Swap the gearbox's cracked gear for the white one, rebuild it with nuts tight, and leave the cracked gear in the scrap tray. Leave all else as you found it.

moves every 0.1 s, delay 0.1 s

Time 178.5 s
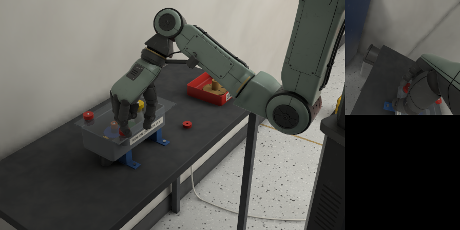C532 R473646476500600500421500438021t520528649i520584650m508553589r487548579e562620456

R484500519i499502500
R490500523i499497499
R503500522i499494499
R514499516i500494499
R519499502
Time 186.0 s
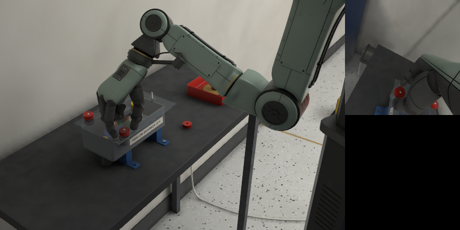C532 R466647476500600500421500439019t520530649i520583650m508552589r487548579e556619458

R499500500t499505500i500495500
Rt500505500i500495500
Rt501500500i500495500
Rt500499499i500495500
R500500499500503500500t501506499i501496499
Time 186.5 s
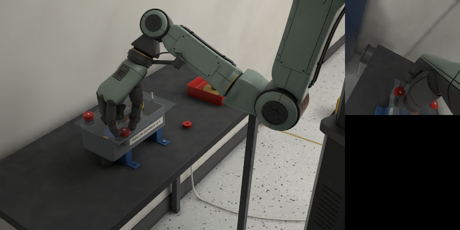C532 R466647476500600500421500439012t519533649i521576650m508552589r487548579e556619458

R500501500500517500500t501518496i502486496m500500497r500500498
R500501500500532500500t503528492i504478492m500500496r500500496
R501500499500536500500t504530489i504475490
R500500500501535501500t505531490i504474490m500500496r500500496
R499500500501533501500t508529490m500500496r500500497
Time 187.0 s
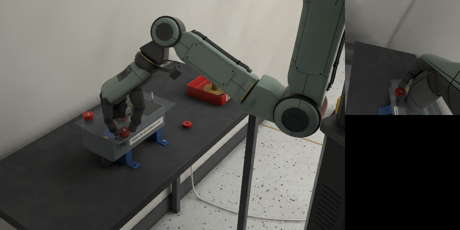C532 R466647476500600500401500486008t516536648i521575650m508553585r487548575e568620452

R500500500500532500500m500500496r500500497
R500500501500531500500m500500496r500501497
R500500501501531500500
R500500500501531500500t511530490m500500497r500501497
R501500500500531500500m500500497r500501497
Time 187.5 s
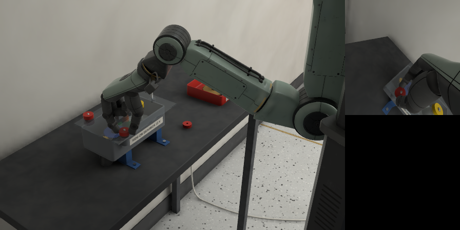C532 R466647476500600500410500544008t513536648i521575650m508553579r487549571e574620451

R501500501500531500500
R501500501500529500500t514530490m500501498r500501498
R501500501501508500500
R502500501501484499500t517530490r499502499
R502500502500474499500
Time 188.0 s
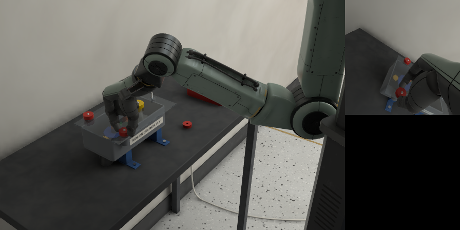C532 R465647476500600501426499567009t512536648i521575650m508554576r487551568e571620452

R501500501499483500500
hold
R500500500500499500500
hold
hold
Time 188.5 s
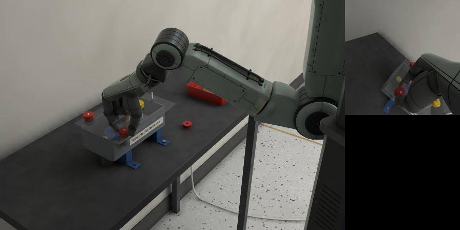C532 R466647476500600500413500549009t517536649i521575650m508554576r486552567e574620451

Rt509523493i503481494
Rt503508498i501493498
Rt500499500i500501500
hold
Rt501499500
Ri500501500
Rt501498500i499502500
Rt502494500i499507500m500499503r500498503
Rt503490499i499510499m500497505r500499506
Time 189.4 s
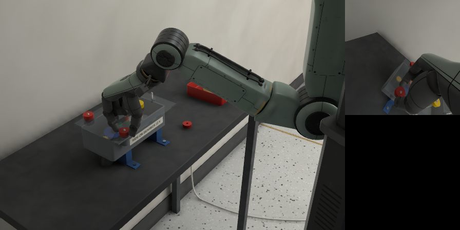C532 R466647476500600500413500550016t517531649i520580650m508554577r486552568e574620451

Rt502492500i499508500m500499509r501499506
Rt501496500m500500507r501499507
Rm500501507r500499506
R500498500t500501500m500500503r500498505
R500491500m500500503
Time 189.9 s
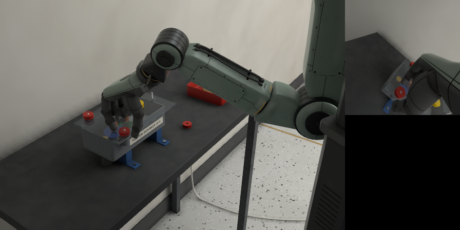C532 R466646476500600500413500550027t519524649i519588650m508552588r486549578e573620451

R502483501
R508481510500499500500
R515484520500498500500
R523491528500497500500
R527497534500496499500
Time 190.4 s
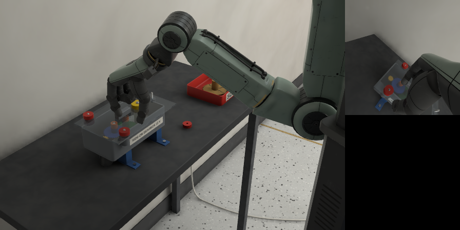C532 R472638484499600500412499547026t519525649i519588650m508552589r487548579e574620450

R528500535500496499500
R527501534500496500500
R526501533501496500500
R526501533501497499500
R526500533500497499500
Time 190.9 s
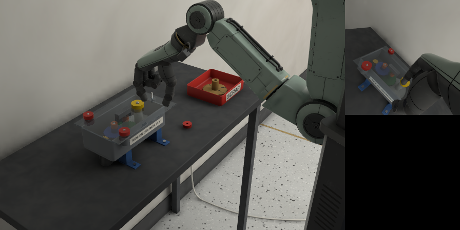C532 R488639503500600500408500540026t519525649i519588650m508552589r487548579e576619445

R527500534500496500500
R528501535501496500500
R528507535501496499500
R526518534500495499500
R522531528500496499500
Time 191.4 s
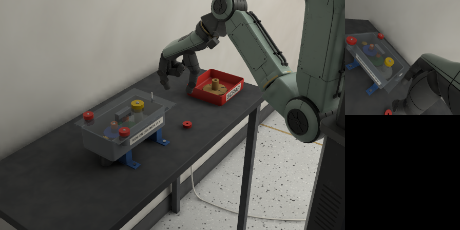C532 R502641520499600500406499533026t519525649i519588650m508552589r487548579e571620446

R514543518501497499500
R507547509
R502545502
R500537499
R499526499
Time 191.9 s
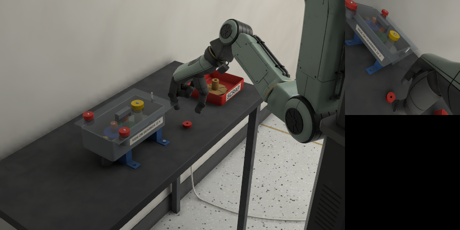C532 R507666527500600500404500529026t519525649i519588650m508552589r487548579e571620445

R499515499
R500507499
hold
R500500500500500500500
hold
R500502500t500503500i500496500
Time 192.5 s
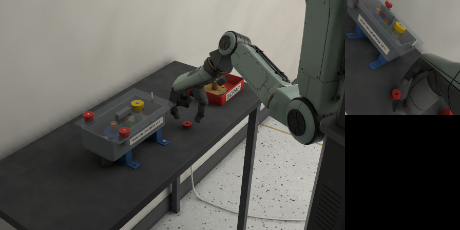C532 R507670527500600500404500529026t519525649i519588650m508552589r487548579e571620444

R500508500t500505500i501494500
R500512500t500505500i501494500
R500512500t500504500i501494500
R500508500t500504500i500494500
R500504500t500504500i500494500
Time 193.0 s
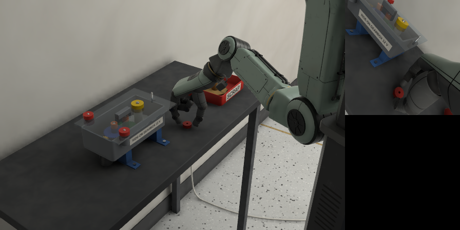C532 R507675527500600500404500529017t519530649i521581650m508552589r487548579e571620444

Rt500504500i501494500
Rt500504500i501494500
Rt500501500i500498500
Rt500504499i500495498
Rt501508498i501492497m500500497r500500497
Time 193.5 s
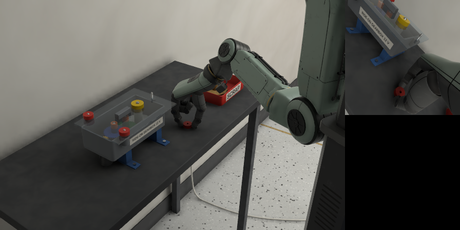C532 R507675527500600500404500529012t519533649i521575651m508552589r487548579e571620444

Rt501511497i502490497m500500496r500500496
R500496500
R499489500t501511497i502490497m500500496r500500497
R499480500500498500500m500500496r500500497
R499471500500494500500t501510498m500500496r500500497
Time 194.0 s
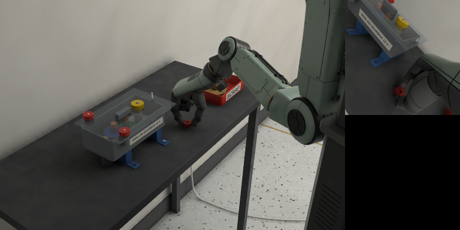C532 R507673527500600500404500530010t520535648i521574650m508552585r487548575e571620444

R497463500500491500500m500500496r500501497
R496457500499489500500i501490497m500500496r500501497
R494454499499487500500
R489455499499486500500m500501497r500501497
R480461497499486499500
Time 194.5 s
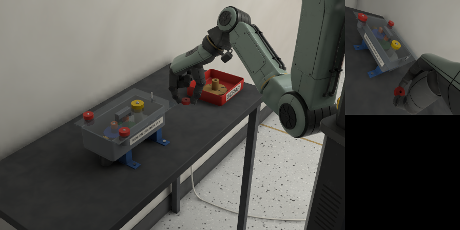C532 R505650527499600501400499510010t520534649i521574650m508552578r487549570e566620455

R469470496499486499500
R462480495499487500500m500501499r500502499
R461488494499488500500
R466494494500490501500
R476497496500493501500
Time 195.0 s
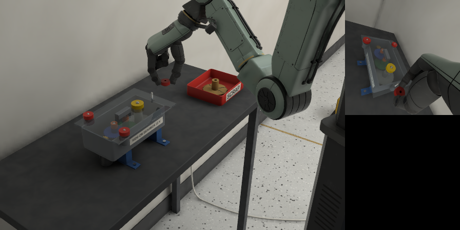C532 R489637525501600500401501487011t520534649i521574650m508554576r487552567e558618468

R486498498500496501500
R494499499
hold
hold
hold
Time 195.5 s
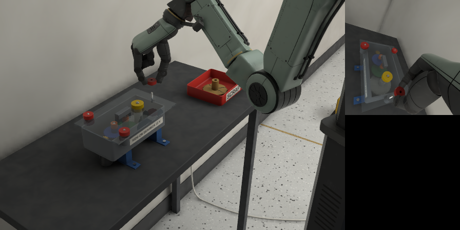C532 R481637524500600500402500480011t520534649i521574650m508554576r487552567e554617471

hold
R500500501
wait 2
R500507500
R500513500
R500512500
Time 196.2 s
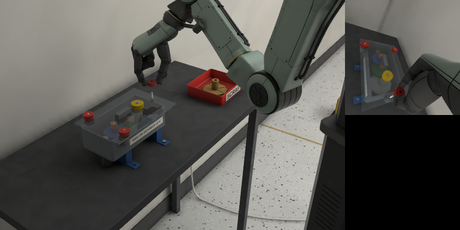C532 R481639524500600500402500480011t520534649i521574650m508554576r487552567e554617471

R500509499
R500506499
R500504500
R500504500
R500504500
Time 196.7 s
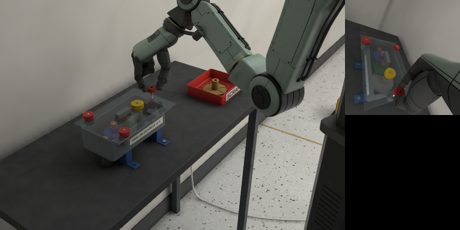C532 R481643524500600500402500480011t520534649i521574650m508554576r487552567e556618469

R500504500t502511497
R500505500
R500505500
R500504500
R500503500
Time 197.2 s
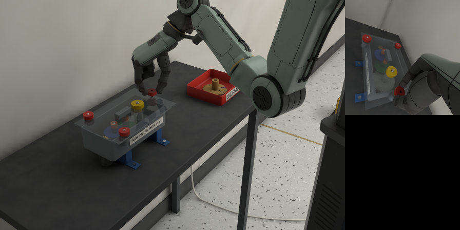C532 R481645524500600500402500480011t520535648i521574650m508554576r487552567e556618469

hold
hold
hold
Rt500505499i500495499
Rt500499500i500499500
Ri500501500
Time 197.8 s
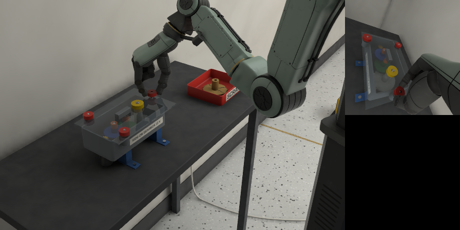C532 R481646524500600500402500480011t520534648i521575650m508554576r487552567e556618468

hold
Rt500499500i500501500
Ri500501500
Rt500495500i499505500m500500501r500500501
Rt500494500i499508500m500500502r500498505
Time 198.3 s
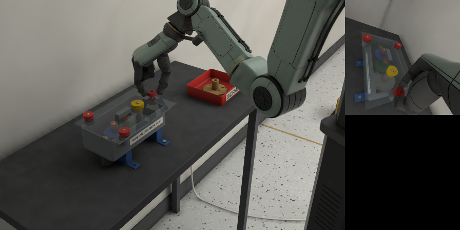C532 R481646524500600500402500480014t520532649i521577650m508554576r487552567e556618468

Rm500498509r500499506
Rt499499500m500498509r500499506
Rm499499509r500499506
Rm499500506r500498505
R505500497m500500503r500498504
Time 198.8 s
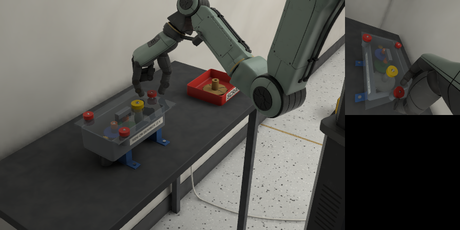C532 R481646524500600500402500480022t519527649i520585650m508552588r487549577e556618468

R512500492m500500502
R513501495
R506500507r500500501
R501500517
R500501524i499495499
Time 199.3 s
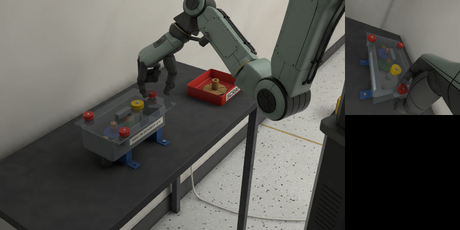C532 R485646525499600500402499480024t519528649i520590651m508552589r487548580e557618468

R507501522500500499500i499493498
R517500513i500492498
R519499500500500500500i500498500
R515499487i500501501
R508500480
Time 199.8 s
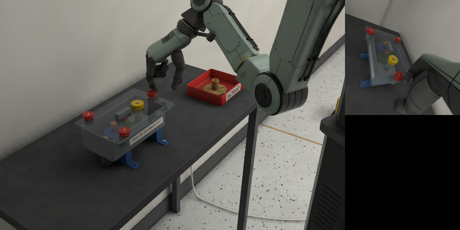C532 R492646529500600500402500480020t519528649i520582650m508552589r487548580e559618469

R502501476
R493501479i499505501
R483501486i499506501
R479501499i499508501
R483501513i498508501
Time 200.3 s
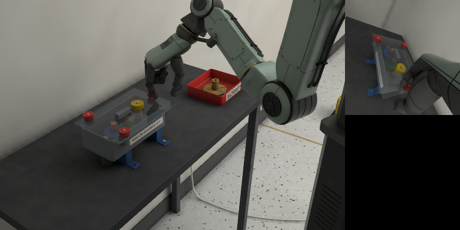C532 R489646520500600500402500479019t519528649i521581650m508552589r487548580e561619463

R489500523i498507500
R495500528i497502500
R505500523i499497499
R516500513i500496499
R519500499i500495499
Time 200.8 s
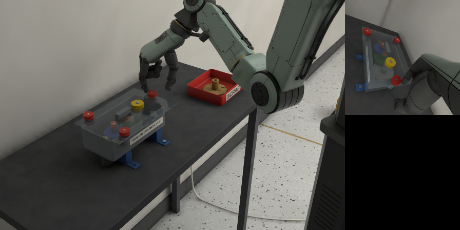C532 R487646531500600500402500479024t519528649i519589650m508552589r487548580e556617472

R514499487i500496500
R508500480
R503502475
R494501478
R483501486i499505501
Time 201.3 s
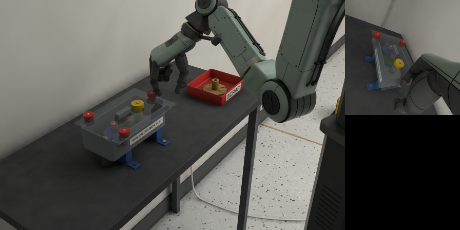C532 R492646522500600500402500480019t519528649i520580649m508552589r487548580e561619463

R479501499i499506501
R482501513i499507501
R489500523i498508501
R495500529
R505500524i498496499
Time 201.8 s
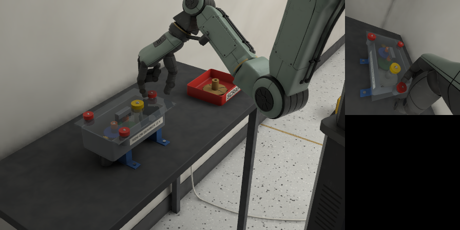C532 R485646526500600500402500479025t519528649i520592651m508552589r487548580e557618468

R516500513i499495499
R518499499i500496499
R514499487i500496500
R508500480
R503501475i500499500
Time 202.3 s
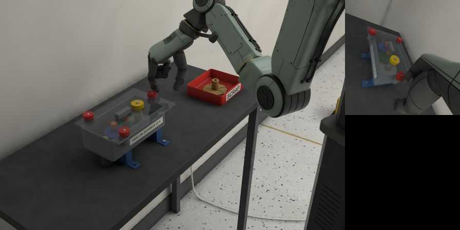C532 R492646528500600500402500480021t519528649i520583650m508552589r487548580e559618469

R494501478
R483501486i499505501
R479500499i499506501
R482500513i499508501
R489500523i498507501
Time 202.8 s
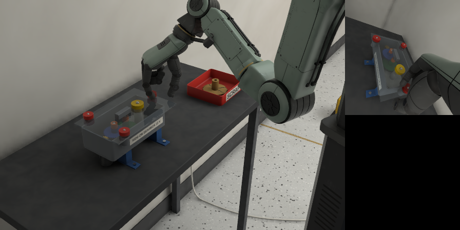C532 R487646521500600500402500479020t519528649i521582650m508552589r487548580e560619464

R496500529i497503500
R506501523
R516500513i500495499
R518499499i500496500
R514499487i500496500
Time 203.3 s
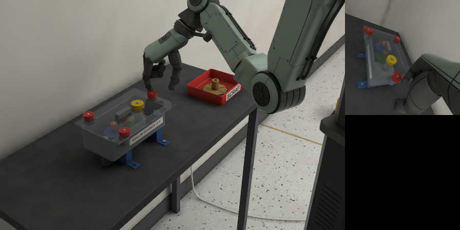C532 R490647531500600500402500480023t519528649i519588650m508552589r487548580e557618471

R508500480
R503501475i500499500
R494501478
R483501486i499505500
R479500499
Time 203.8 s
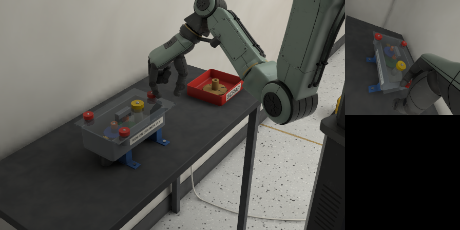C532 R491646521500600500402500480019t519528649i520580650m508552589r487548580e561619463

R482500513i499507501
R489500523i498508501
R496500529
R496500516i498497499
R490500493i499495499
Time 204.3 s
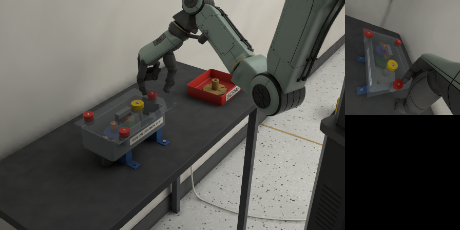C532 R485647528500600500402500479024t519528649i519590650m508552589r487548580e556618470

R489500482i500496500
R494499489i500496500
R498499498
Ri500498500
hold
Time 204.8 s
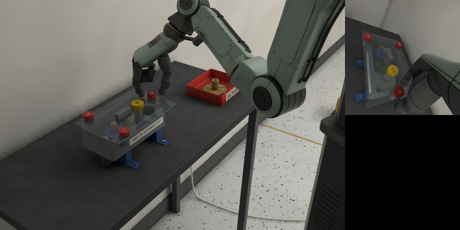C532 R481647524500600500402500480022t519528649i519585650m508552589r487548580e556618469

hold
hold
R499500499
hold
R500500500
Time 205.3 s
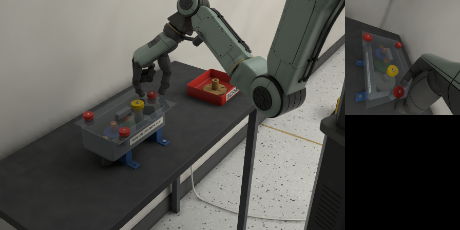C532 R481647524500600500402500480022t519528649i520585650m508552589r487548580e556618469

hold
hold
R510500488
R519500480
R519500491
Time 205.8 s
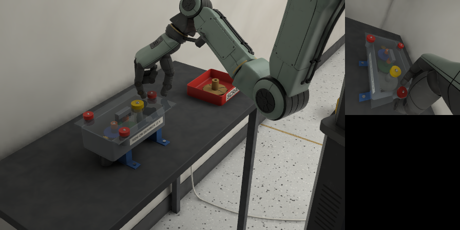C532 R484647520500600500402500480022t519528649i520585650m508552589r487548580e558618467

R513500506
R499501511
R488501511
R488500515
R494500520
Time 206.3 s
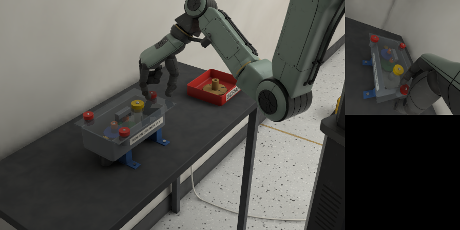C532 R485647523500600499402500479023t519528649i521588651m508552589r487548580e558618467

R504500520i498496499
R510500516i499494499
R502500512i500491498
R490500505i500492499
R486500490
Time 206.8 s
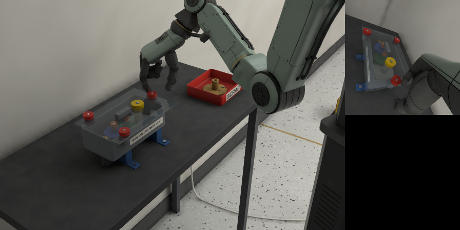C532 R485647530500600500402500480021t519528649i520583649m508552589r487548580e555617472

R488500478i500500501
R494500482i500502500
hold
hold
R500500501
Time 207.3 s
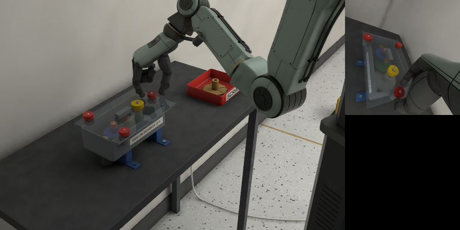C532 R481647524500600500402500480021t519528649i520584650m508552589r487548580e556618468

hold
hold
R500500499t500503500i500498500
Rt500505500i500497500
R499500500i500497500
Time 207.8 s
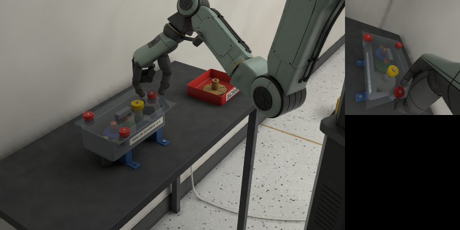C532 R481647524500600500402500480018t519530649i520583650m508552589r487548580e556618468

R499500500t500504500i500496500
Rt500504500
Rt500499500i500496500
Ri500496500
R500500500500503500500i500496500
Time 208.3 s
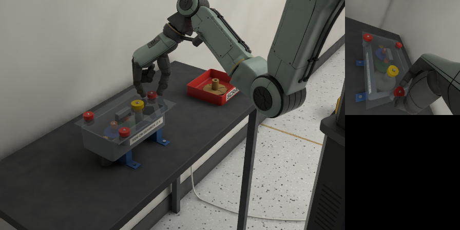C532 R481647524500600500402500480014t519532649i520578650m508552589r487548580e556618468

R500500500500517500500i500496500
R500500500500532500500i500496500
R501500499500537500500t500501500i500501500
R501500499501535500500t501511498i501491498m500500499r500500498
R500500500501534500500t502521494i503481493m500500496r500500496
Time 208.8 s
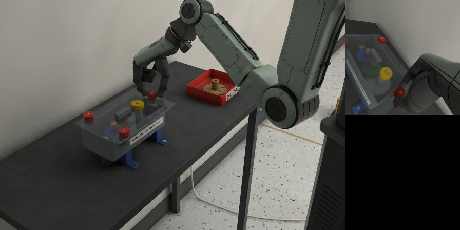C532 R481647523500600499403501526013t519532649i521576650m508552589r487548580e561619460

R500500501500533500500t503527491i505473489
R501500501501532500500m500500496r500500496
R501500501501531500500i503476490m500500496r500500497
R501500501501531500500t506525492m500500496r500500497
R502500502501532500500i503476491m500500496r500501497
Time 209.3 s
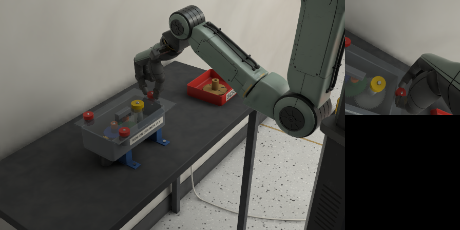C532 R480647523500600499436500577008t517536648i521574649m508552583r487548574e566620453

R503500502500532499500
R503499501500524499500t507525492m500500496r500501497
R503500501500500499500
R503500501500478499500t510525492m500501497r500501497
R503499501500476500500
